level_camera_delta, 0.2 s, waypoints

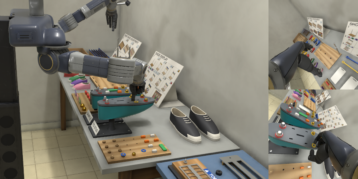R 27 575 1479, 0 100 5, 4 -5 100, 14, tips 17 26 107, 17 67 108, 6 43 74, -10 41 65, -21 39 59. L -115 324 2089, 0 100 0, -1 0 -100, 96, tips 15 12 123, 21 -106 124, 4 -106 125, -13 -107 122, -28 -104 102. Base. Camera 753, 2 33 94, 100 -6 0

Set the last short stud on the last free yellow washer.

R501501487500465500501t500500500i501500500m500500500r500500499l500500500 L500500500500500500500 B500500500
